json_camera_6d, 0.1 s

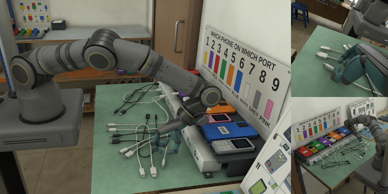R 57 169 699, -8 99 11, -98 -9 16, 5, tips 15 27 91, 15 52 92, 5 36 62. Base. Camera 502, 1 -89 -46
{"arm": {"position": [0.057, 0.169, 0.699], "rotation": [-0.171, 0.091, -0.981, -0.982, -0.094, 0.162], "gripper": 0.005, "thumb": [0.015, 0.027, 0.091], "index": [0.015, 0.052, 0.092], "middle": [0.005, 0.036, 0.062]}, "base": [0.000, 0.000, 0.000]}

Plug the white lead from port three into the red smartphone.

{"arm": {"position": [0.054, 0.185, 0.694], "rotation": [-0.155, 0.094, -0.983, -0.986, -0.077, 0.148], "gripper": 0.003, "thumb": [0.015, 0.027, 0.091], "index": [0.015, 0.050, 0.092], "middle": [0.005, 0.036, 0.062]}, "base": [0.000, 0.000, 0.000]}
